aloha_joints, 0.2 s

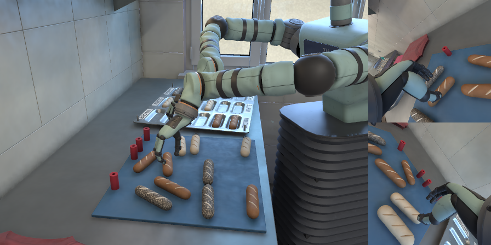R joints 104 39 -95 94 80 -82 121, 592 -47 859, 0 0 -100, 99 -15 0, 40, tips 13 13 104, 18 66 105, 3 66 105. L joints 94 44 -86 75 82 -87 116, 677 178 859, 0 0 -100, -86 -51 0, 40, tips 13 -13 104, 18 -65 105, 3 -65 105. Torso joints 181. Base. Camera 801 921 1270, -20 -90 -39, -97 22 -1
[1.648, 0.774, -1.497, 1.310, 1.424, -1.521, 2.032, 0.50, 0.013, -0.013, 0.104, 0.018, -0.065, 0.105, 0.003, -0.065, 0.105, 1.807, 0.680, -1.662, 1.636, 1.403, -1.439, 2.114, 0.50, 0.013, 0.013, 0.104, 0.018, 0.066, 0.105, 0.003, 0.066, 0.105, 0.181, 0.000, 0.000, 0.000]

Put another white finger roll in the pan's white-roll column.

[1.624, 0.791, -1.503, 1.286, 1.433, -1.541, 2.079, 0.49, 0.013, -0.012, 0.104, 0.018, -0.065, 0.105, 0.003, -0.066, 0.106, 1.794, 0.603, -1.666, 1.549, 1.400, -1.452, 2.146, 0.50, 0.013, 0.013, 0.104, 0.018, 0.065, 0.105, 0.003, 0.066, 0.105, 0.181, 0.000, 0.000, 0.000]
